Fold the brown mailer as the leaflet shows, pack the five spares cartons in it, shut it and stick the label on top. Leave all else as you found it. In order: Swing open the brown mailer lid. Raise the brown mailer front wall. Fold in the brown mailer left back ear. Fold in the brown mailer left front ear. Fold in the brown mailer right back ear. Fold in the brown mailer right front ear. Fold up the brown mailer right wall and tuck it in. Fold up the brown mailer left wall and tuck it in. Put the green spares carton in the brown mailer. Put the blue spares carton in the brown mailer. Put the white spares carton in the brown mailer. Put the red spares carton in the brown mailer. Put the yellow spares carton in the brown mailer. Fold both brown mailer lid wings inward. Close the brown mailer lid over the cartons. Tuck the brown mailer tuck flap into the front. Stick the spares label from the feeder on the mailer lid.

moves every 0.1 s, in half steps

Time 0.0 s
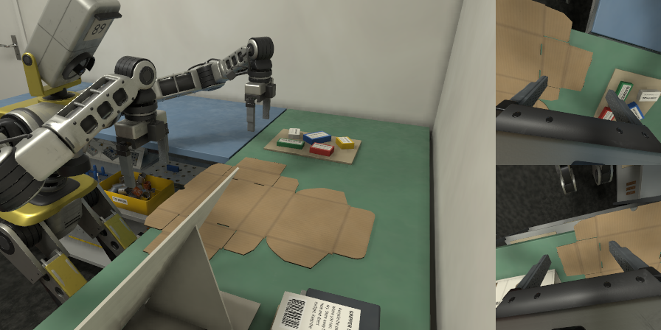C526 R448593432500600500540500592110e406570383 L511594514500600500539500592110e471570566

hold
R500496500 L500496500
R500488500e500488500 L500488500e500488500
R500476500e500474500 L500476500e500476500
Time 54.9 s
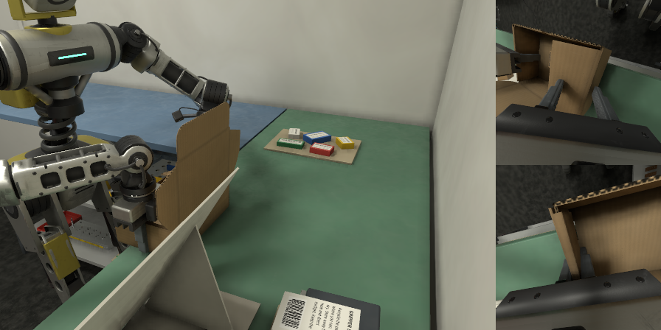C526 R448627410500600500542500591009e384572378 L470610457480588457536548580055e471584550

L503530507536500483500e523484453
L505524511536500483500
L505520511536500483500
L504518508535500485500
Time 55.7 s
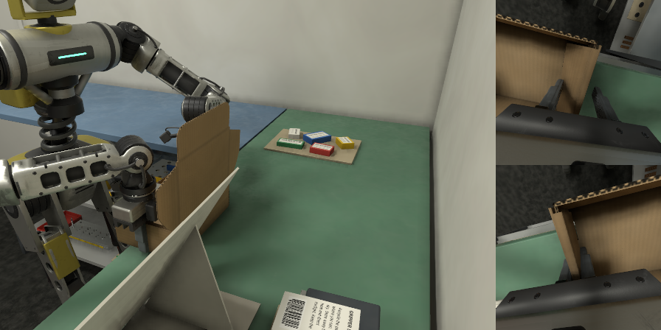C526 R449627410500600500541500591009e384572378 L472622461500600499541501591055e476581532

L501536506
L500520500
hold
hold
hold
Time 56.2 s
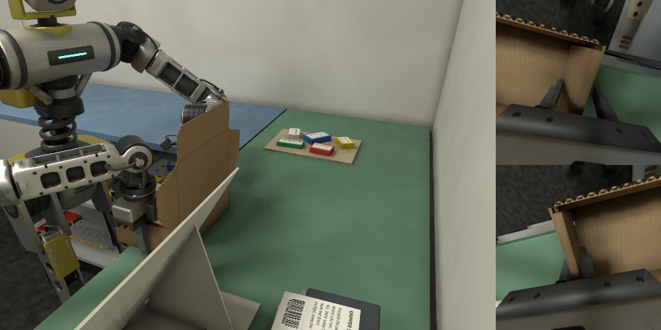C526 R449626410500600500541500591009e384572378 L472626461500600500541500591055e475582532

L500500500500500500460
L502500501500500500460
L504500505503500499460
L506504509503498499490
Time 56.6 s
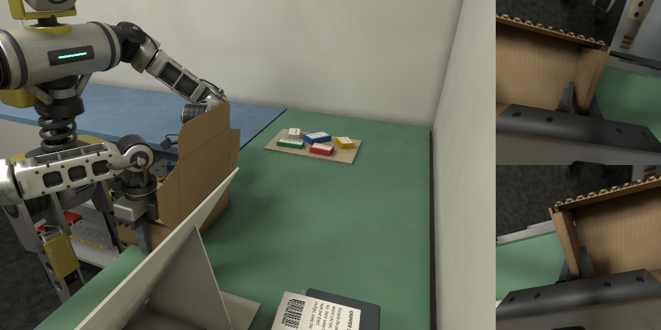C526 R449627411500600500541500591009e384572378 L472625461499600499542501591018e475582532

L502502504503500499491
L502502504503500499491
L502502504503500499491
hold
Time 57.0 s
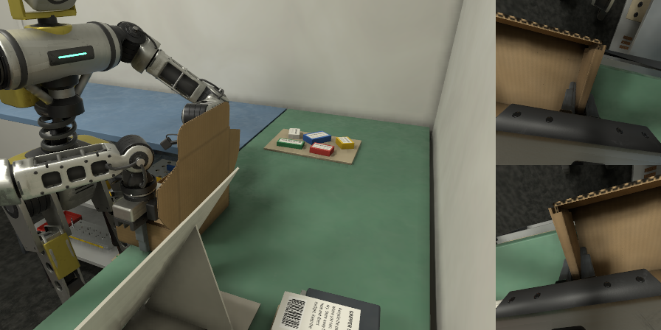C526 R449627410500600500541500591009e384572378 L472625461499600499542501591010e475582533

L502502501501500498495
L502502501501500498495
L500502500501500498495
hold
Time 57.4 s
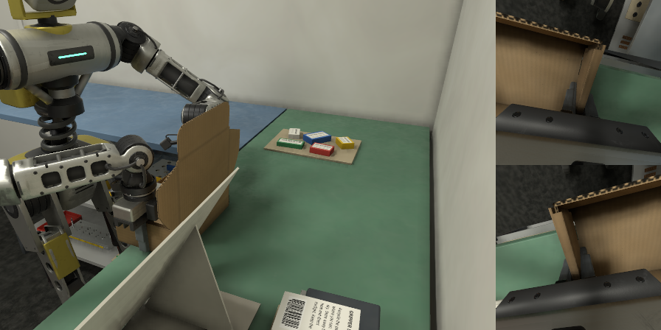C526 R449627410500600500541500591009e384572378 L472625461500600500541500591009e475582532

hold
L501508498500500500506
L501514498
L503518499
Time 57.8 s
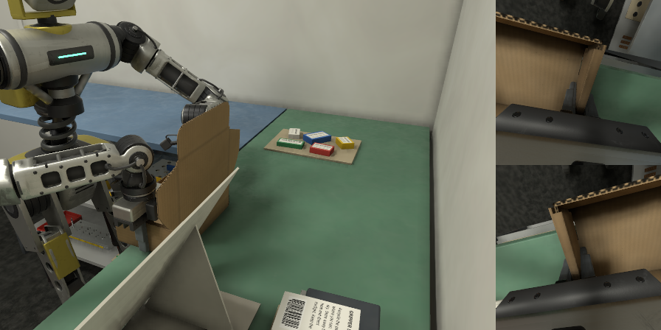C526 R449627410500600500541500591009e384572378 L472626461500600500542500591009e475582532

L502518501
L500518500
hold
L500514500502500501506
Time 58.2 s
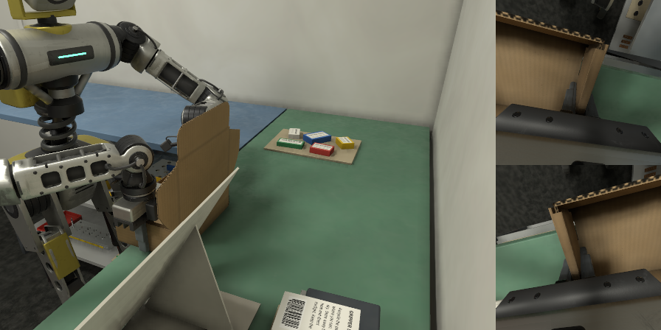C526 R449627410500600500541500591009e384572378 L472626461500600500542500591010e475583533

hold
hold
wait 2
L501500498500500500500
hold
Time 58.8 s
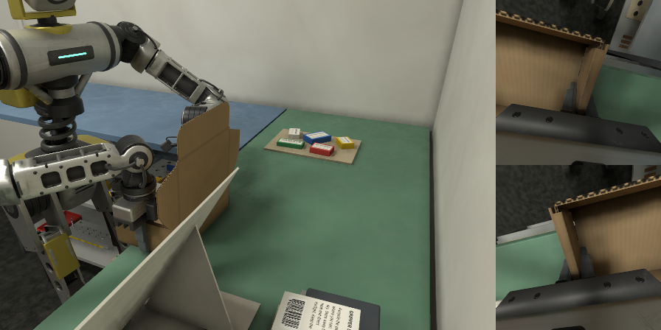C526 R449627410500600500541500591009e384572378 L472627461500600500542500591009e475583532

hold
hold
L500500500500500500521
hold
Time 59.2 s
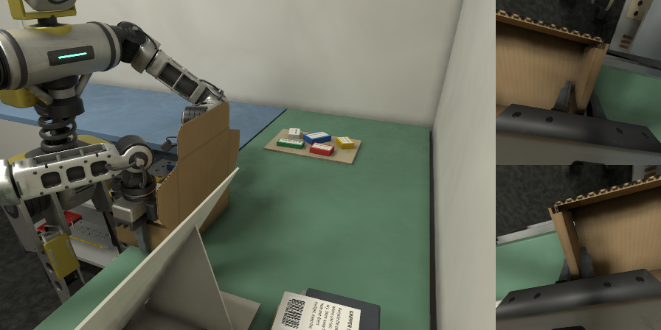C526 R449627410500600500541500591009e384572378 L472627461500600500542500591031e475583533

hold
hold
L500484500
L500442500e528460495
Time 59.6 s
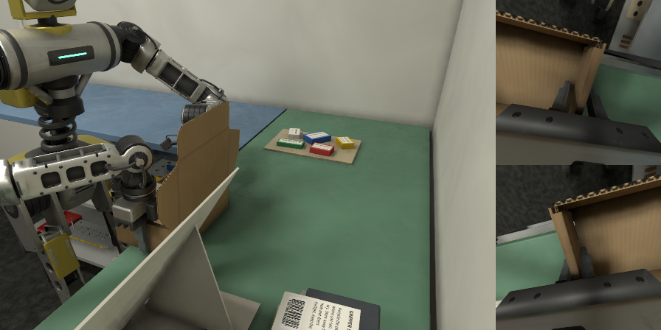C526 R449627410500600500541500591009e384572378 L472624461500600500542500591030e475583532

L501406503e551420496
L504390508e554402499
R500488500 L517398524499502497500e547396523
R500446500 L543422557495506489500e531406568
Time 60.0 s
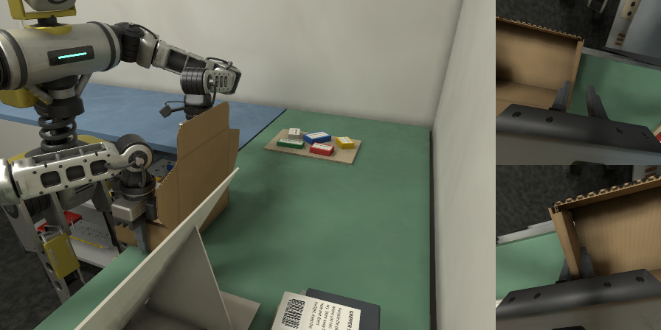C526 R448626410500600500541500591009e384571378 L474605463502600499542500591030e485564534

R501420503 L566442584491510484500
R501446503 L576450598490512483500
L577452599490512483500
R500500500 L577452599491512482500
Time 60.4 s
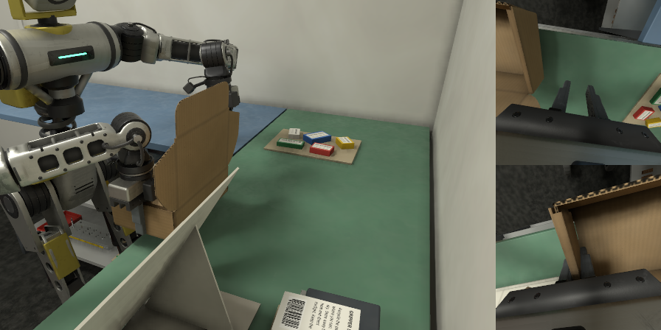C526 R448615410500600500541500591009e385567377 L491592486515598490550501586030e483552559

L565460586493510483500
L536478547
hold
R501502498503500499500
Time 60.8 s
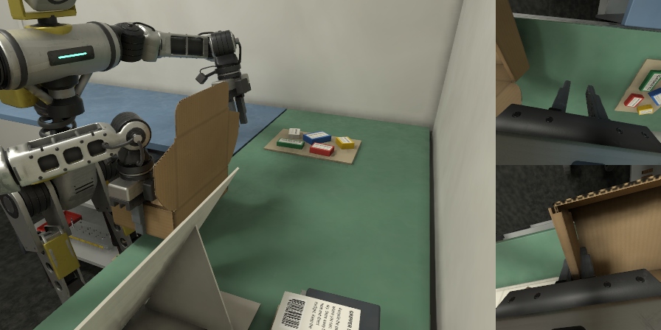C526 R448615410500600500541500591009e385567377 L497588494520597487554500584030e477547572

L498500499500500500500
L499500502
hold
B502500500
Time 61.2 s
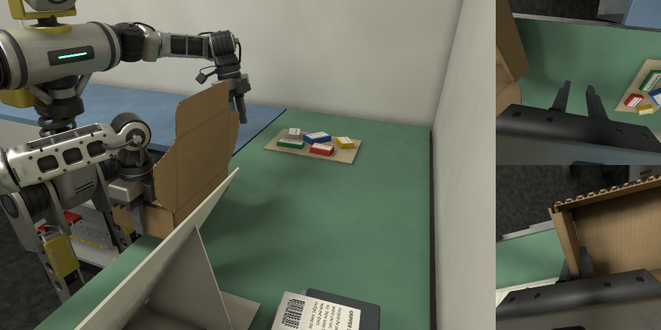C526 R448615410500600501541499591009e385568377 L497587494520597487554500584030e477547572

B510500500
B519500500
B521500500
R503500499 B512500500
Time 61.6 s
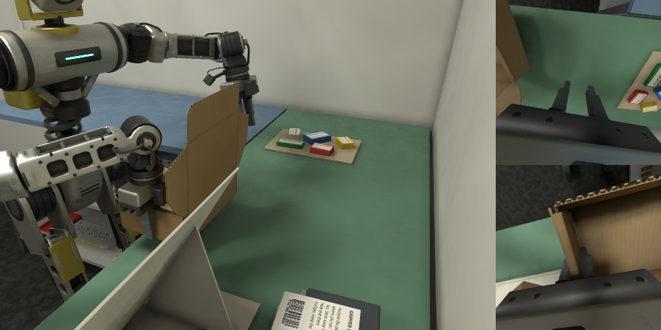C526 R455616406499600501541499591009e390568373 L504588490520597487553500584030e483547569

hold
hold
hold
hold
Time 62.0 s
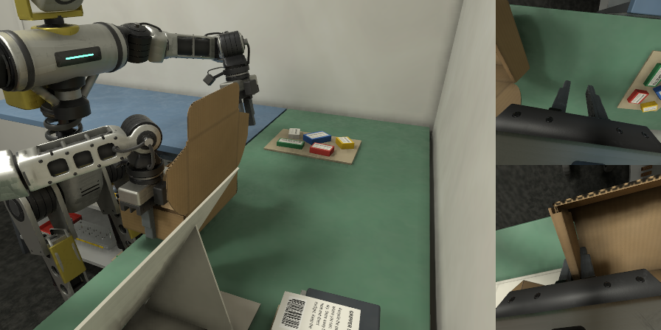C526 R454615406500600501541499591009e391567373 L503588491520597487554500584030e483547568

hold
hold
hold
hold
R514512546500504500500 L525512544500496500528
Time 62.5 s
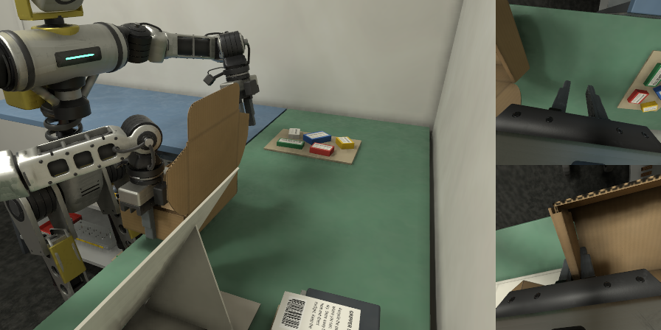C526 R454615406500600501541499591009e391567373 L503588491520597487553500584030e483547568

R525524587500508500500 L551524588500490500500
R525530590498508499500 L563528614500488500500
R517532560499506497500 L562528611500490500500
R508538527 L560526607500490500500
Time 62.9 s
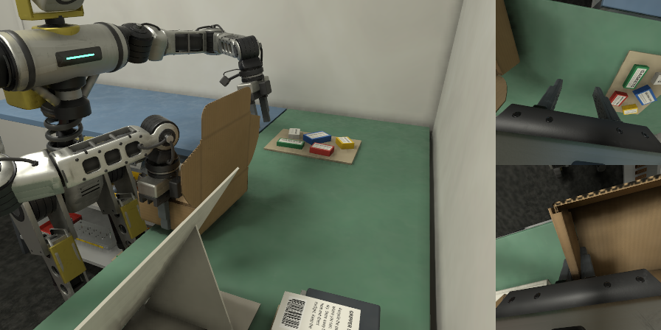C526 R459621422500600500546500589009e400573381 L515593512521597488547500588058e472542583

R503538509 L562526608500488500500
R501524503 L562528608500488500500
L562528608501488498500
L559530604501490498500
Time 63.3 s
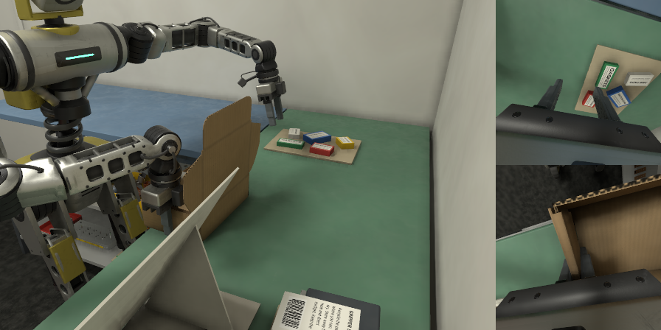C526 R459626424500600500546500589009e400575383 L528599535522597490540500592058e464537589

L553534595500490500500
L538546565500492500500
L519554532
L505538511
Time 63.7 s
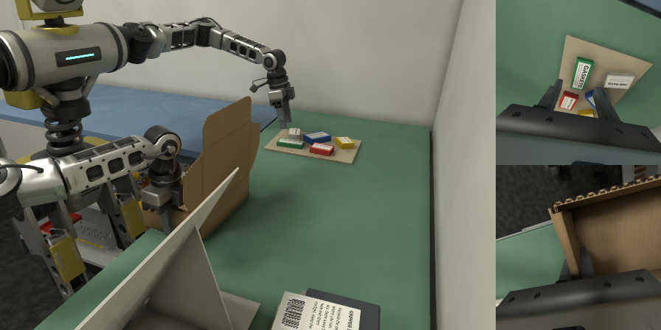C526 R459626424500600500546500589009e399575383 L536608549522597491535500594058e464537589

L501514503
hold
hold
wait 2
L499498497
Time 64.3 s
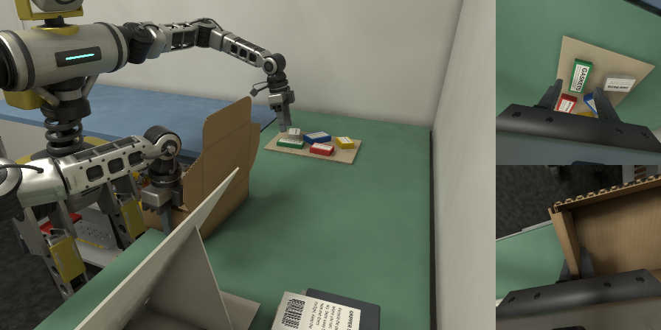C526 R459626424500600500546500589009e399575383 L536610550523597492535500594058e464537589

hold
hold
hold
L514534497
L527566497
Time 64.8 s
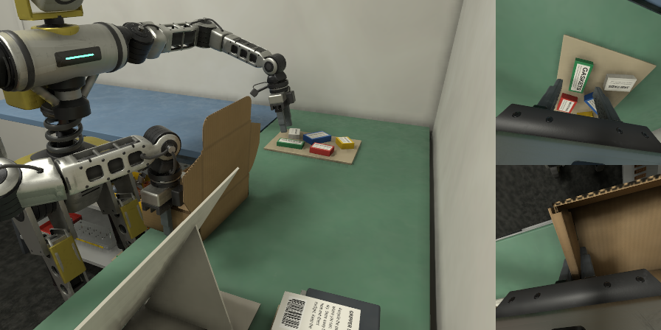C526 R459626424500600500546500589009e399575383 L537612549523597491535500594058e465538589

L525572495
L517552497
L507528497
hold
